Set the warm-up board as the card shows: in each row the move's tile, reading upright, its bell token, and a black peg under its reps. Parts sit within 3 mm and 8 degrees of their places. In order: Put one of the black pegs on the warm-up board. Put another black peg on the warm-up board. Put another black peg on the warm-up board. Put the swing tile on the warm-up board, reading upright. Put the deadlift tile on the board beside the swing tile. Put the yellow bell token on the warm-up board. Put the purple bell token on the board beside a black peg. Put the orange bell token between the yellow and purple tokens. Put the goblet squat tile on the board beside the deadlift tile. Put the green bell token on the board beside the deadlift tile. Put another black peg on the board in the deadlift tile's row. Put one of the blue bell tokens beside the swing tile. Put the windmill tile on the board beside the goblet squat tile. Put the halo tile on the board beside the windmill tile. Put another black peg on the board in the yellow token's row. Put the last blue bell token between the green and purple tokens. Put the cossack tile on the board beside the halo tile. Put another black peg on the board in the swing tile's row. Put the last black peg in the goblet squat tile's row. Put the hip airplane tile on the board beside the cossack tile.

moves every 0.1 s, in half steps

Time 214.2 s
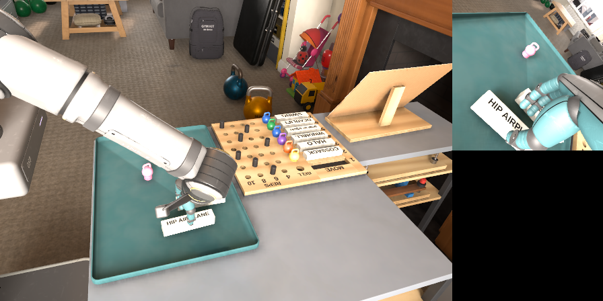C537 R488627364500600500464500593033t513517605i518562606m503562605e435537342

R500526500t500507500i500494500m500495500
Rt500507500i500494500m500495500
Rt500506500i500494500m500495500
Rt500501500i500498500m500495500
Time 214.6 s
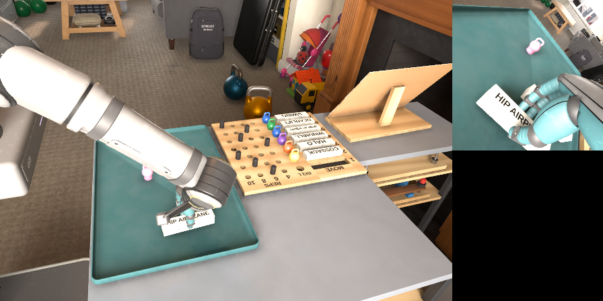C537 R488630364500600500464500593021t513523605i518556606m503557606e436539342

Rt500503499i499497499m500499500
Rt501508498i499495498m501499499
Rt501513496i499492497m501498498
Rt501514496i500491498m500496499
R500498500m500496499
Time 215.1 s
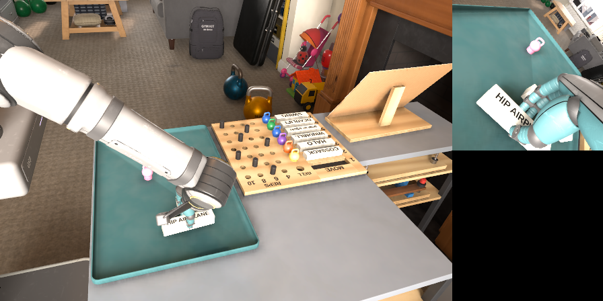C537 R488630364500600500464500593020t513524604i518556605m504557605e436539342

R501482502
R501462504
R502434514
R501412527
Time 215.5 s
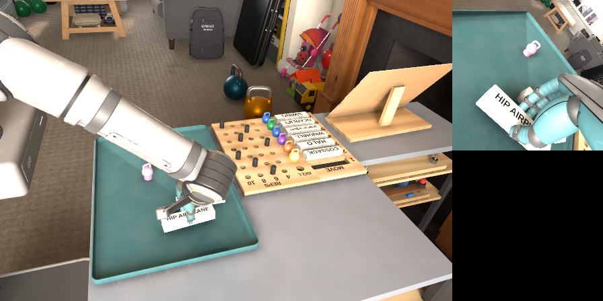C537 R488625365500600500464500593019t513524604i518556606m503556605e435536342

R502400551
R504402578501500502500
R505426605
R505456617
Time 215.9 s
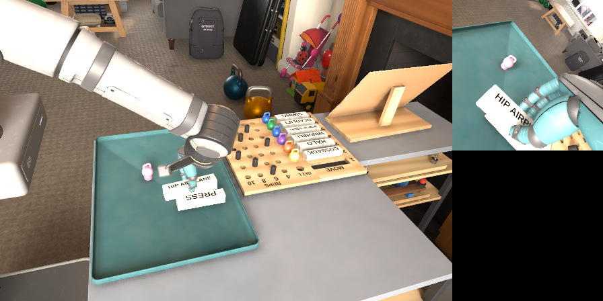C537 R489611375500600500464500593019t512524604i518556606m503556605e433526346

R504494607
R503524582
R502536549
R503534524
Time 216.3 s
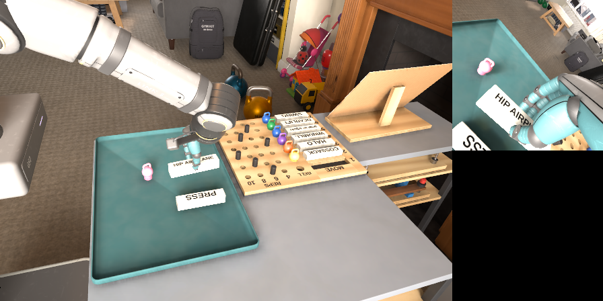C537 R490612389499600500464500593019t512524604i518556606m503556605e436526351

R502522508
R501512502
hold
hold
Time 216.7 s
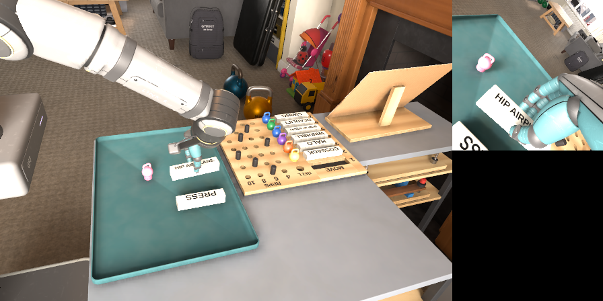C537 R490615390500600500464499593019t512524604i518556606m503556605e437528352

hold
hold
B498504496
R500498500 B495511490
B492520481
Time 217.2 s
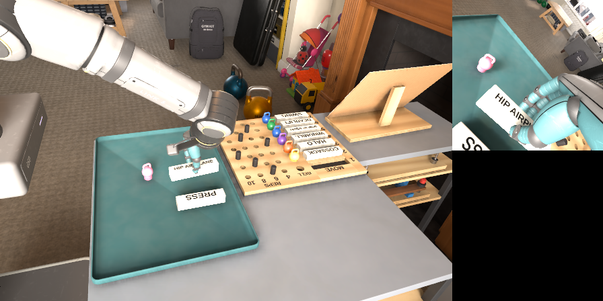C537 R489615390499600501465499594019t512524604i518556606m503556605e435528352

B489528474
B486535466
B483542460
B481549453
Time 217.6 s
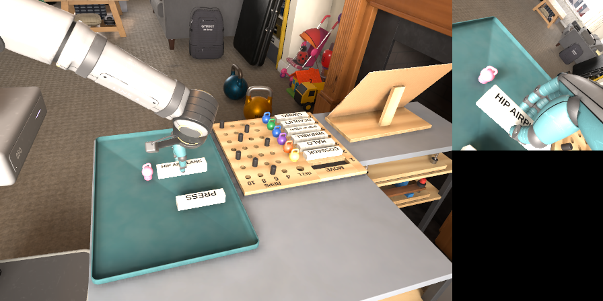C537 R481615390500600501474499597019t512524604i518556606m503556605e425528357

B479555448
B477560443
B476564439
Rt502512497i499491497m500496498 B475568436
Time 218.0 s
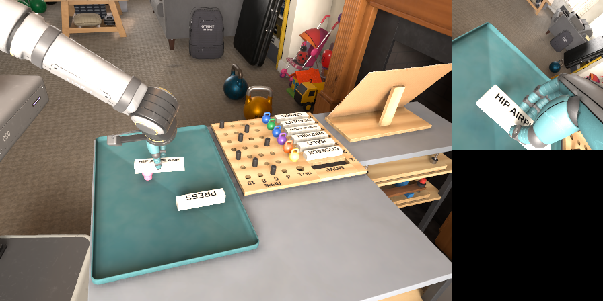C537 R468615393500600501489499599019t512524604i518556606m503556605e407528369

B475570434
B474571433
B474570433
B474569434
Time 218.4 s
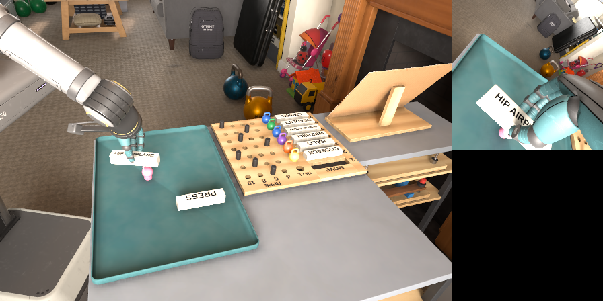C537 R453615398500600501508499600019t513524605i518555605m503556605e388528386

B475567436
B476565439
B478561443
B479555447
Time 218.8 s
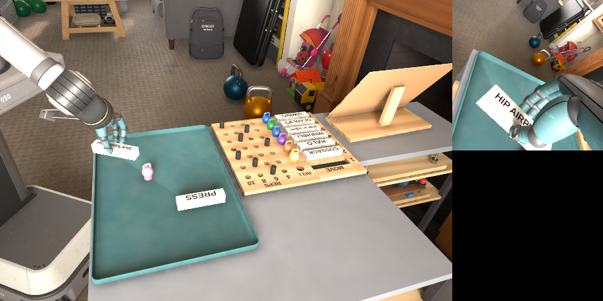C537 R440615406500600501526499597019t513524605i518555605m503556605e375528405

B481549453
B483543459
B486536466
B489528473
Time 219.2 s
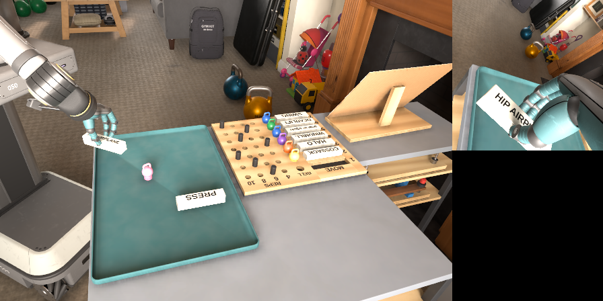C537 R432615413500600500537500593019t513524605i518555605m503556605e367528420

B492520481
B495511489
B498505495
B501505496
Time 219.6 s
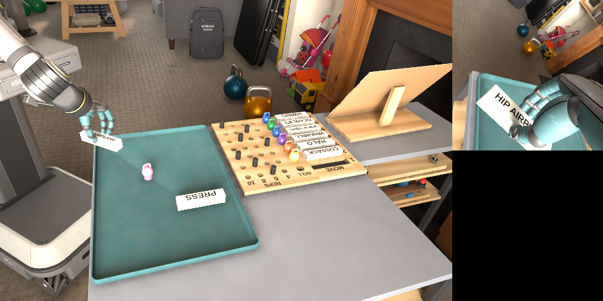C537 R430615415500600500541500591019t513524605i518555605m503556605e365528424

B505510493
B508516489
B511523484
B513529480
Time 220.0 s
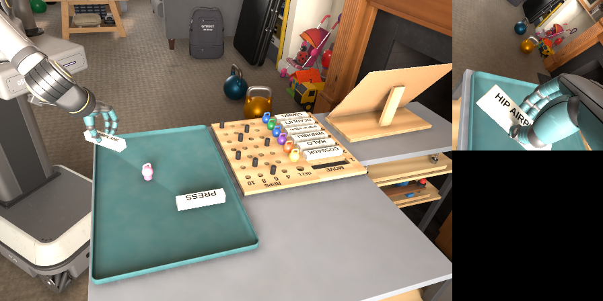C537 R433615415500600501543499590019t513524605i518555605m503556605e368528427

B516535476
B519540472
B521545468
B524550465
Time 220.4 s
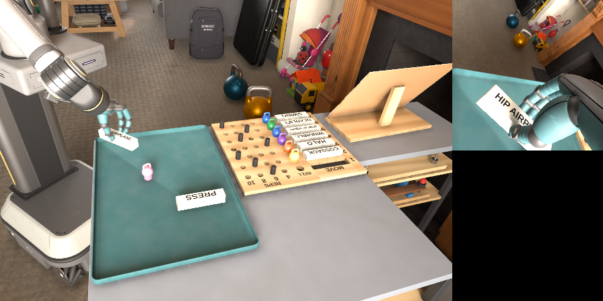C537 R441615418500600501550499587019t513524605i518555605m503556605e378528434

B526554462
B528558460
B530561457
B531564455
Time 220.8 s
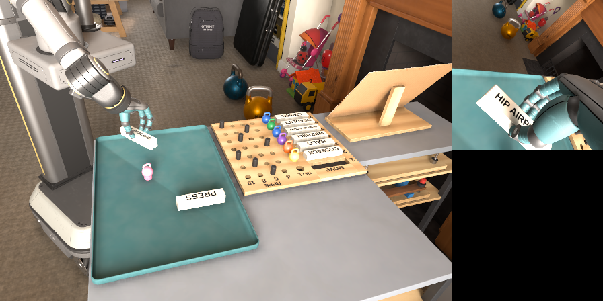C537 R454615420500600501560499580019t513524605i518555605m503556605e393528444

B533566453
B534568452
B535569451
B534570451
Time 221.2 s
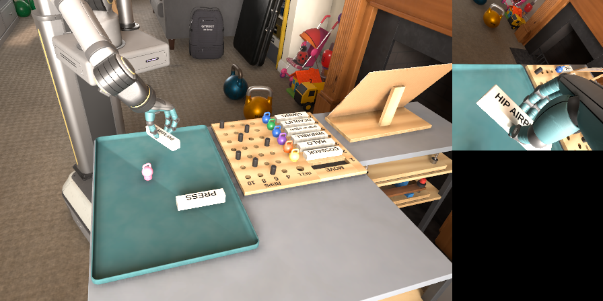C537 R469615421500600500570499571019t513524605i518555605m503556605e412528453

Rt500513496i500492498m500497499 B534570450
B534569450
B535568451
B534567453
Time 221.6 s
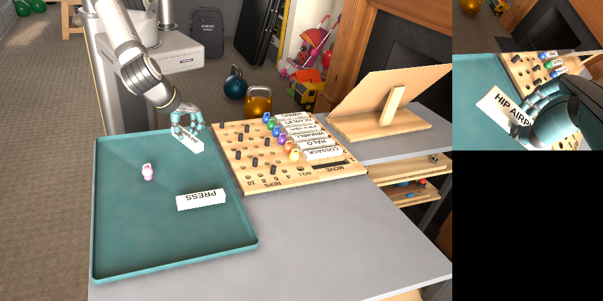C537 R484615420500600500579499561019t512524604i518555606m503557605e432528459

B532565454
B530563456
B529560458
B527556461
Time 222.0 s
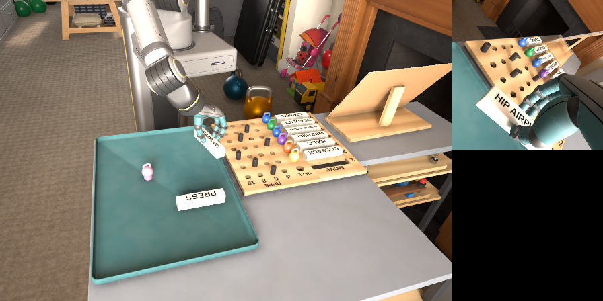C537 R498615417500600500586500550019t512524604i518555606m503557605e451528463

B525551464
Rt502512497 B522547467
B520542470
B517537474
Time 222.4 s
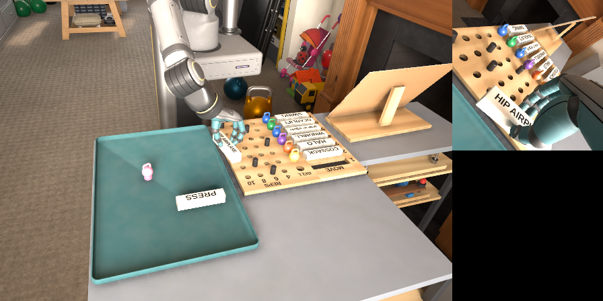C537 R509615413500600500591500542020t512524604i518555606m503557605e466528463

B515531478
B512526482
B509520486
B506513491
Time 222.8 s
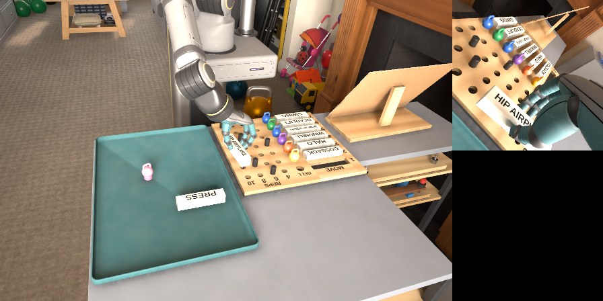C537 R514615411500600500593500537020t512524604i518555606m503557605e475528463

B503507495
hold
hold
hold
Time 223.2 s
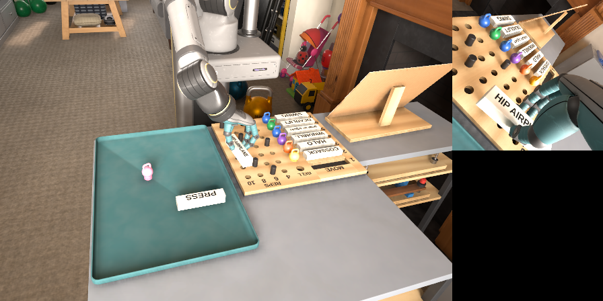C537 R515615410500600500593500536020t512524604i518555606m503557605e476528463

hold
R501498502500502500500
R506488507500508500500
R514478513500518500500
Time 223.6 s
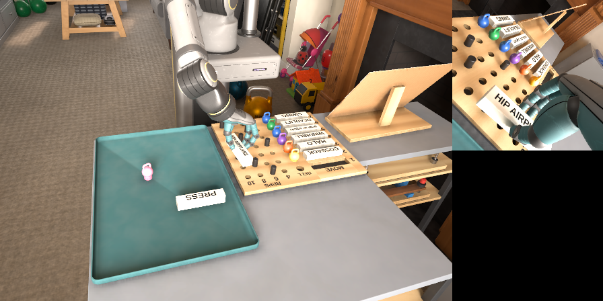C537 R515614411500600500594500534020t512524604i518555606m503557605e476528464

R529470523500534500500
R543470533500550500500
R558474543500566500500
R567476551500580500500
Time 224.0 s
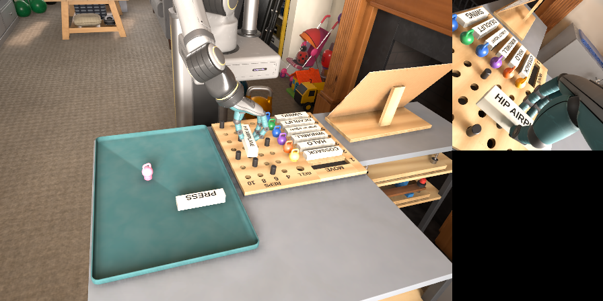C537 R522610416500600500600500508020t512524604i518555606m503557605e475518469

R574480554500588500500
R577484551500592500500
R580488546500592500500
R580492539500592500500
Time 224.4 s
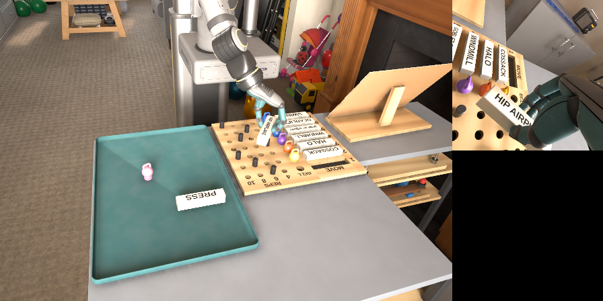C537 R535607423500600500592500460020t512524604i518555606m503557605e478507478

R585494527500592500500t503513497
R594498514500592500500
R615500496500592500500e626484497
R634504480498588499500e641504484
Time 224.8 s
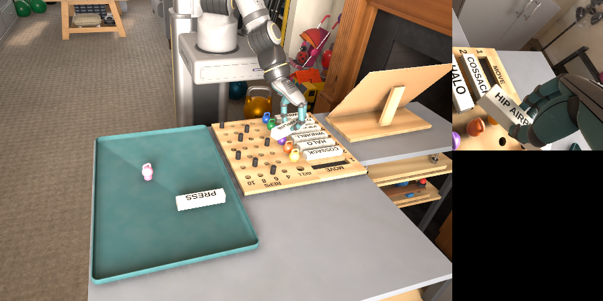C537 R550607425501600500562500421019t514524605i518556606m503556605e492501480

R647510468498576501500e634532467
R648518465500560500500
R630528468501542502500
R603536474501526502500
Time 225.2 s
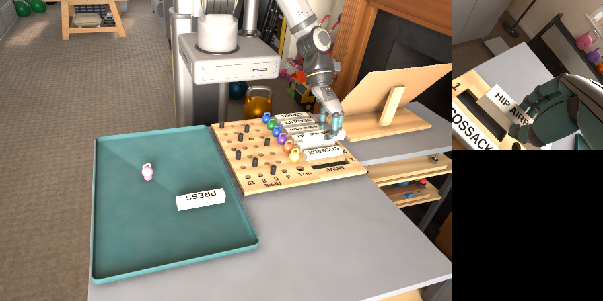C537 R572610420500600500533500406019t514524605i518556606m503556605e511507474

R565536481500514500500
R534530488t501512496
R513518494
hold
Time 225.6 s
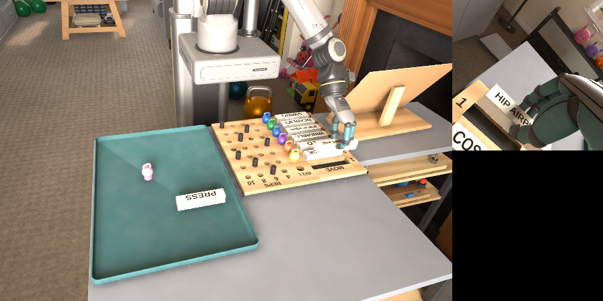C537 R578615419500600500529500404019t513524604i518556606m503556605e517514470

R499502498
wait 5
R498498499
hold
hold
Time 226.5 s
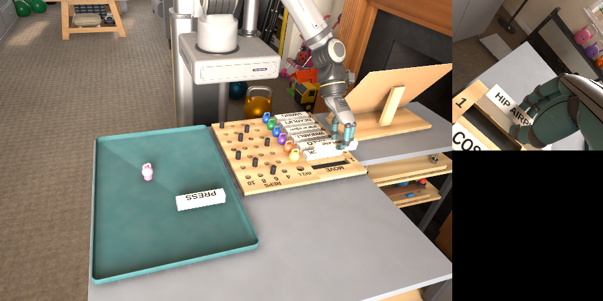C537 R578615418500600500529500404019t513524604i518556606m503556605e517514470

R496516501498500499500
R494534502497498497500t500512497i500491497
R494546502497498497500
R496544501
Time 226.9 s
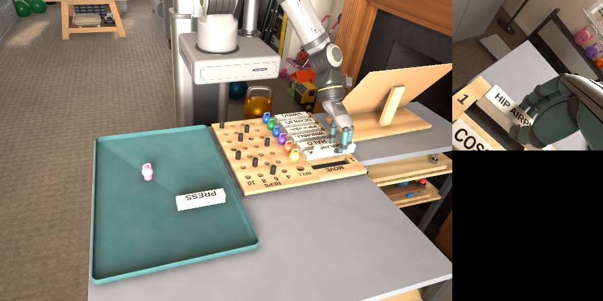C537 R578619419501600499530498405019t513524604i519555605m503556605e518516469

hold
R498516501
hold
hold
